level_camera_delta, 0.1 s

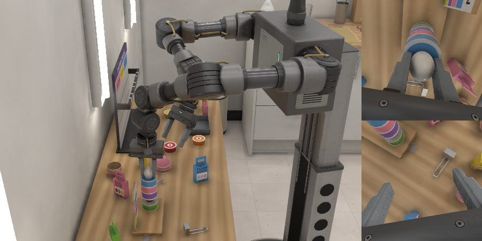R -35 894 1510, -41 83 -37, -66 0 75, 84. L -119 924 1337, 0 100 0, -99 0 11, 30. Camera 1089, 0 47 88, 100 1 0

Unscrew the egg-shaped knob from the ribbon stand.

R500500500 L500500500500440500489
